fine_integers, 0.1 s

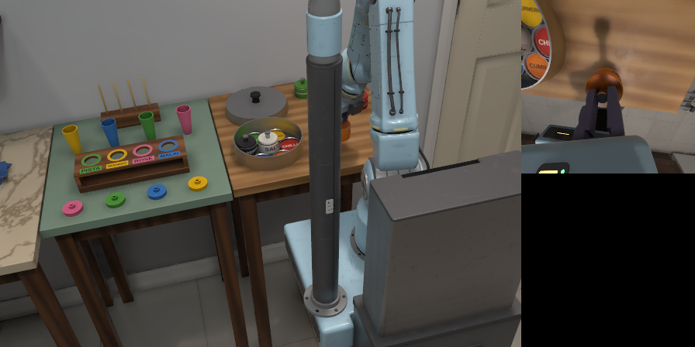R 437 -21 963, 28 9 -95, 31 -95 0, 14. Base. Camera -740 396 1798, 77 -12 -63, -21 -97 -8
43689,-2054,96333,-30212,-4789,-4596,1435,0,0,0

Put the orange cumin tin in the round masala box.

43926,2022,98134,-29736,-6461,-4523,0,-3,-11,-1
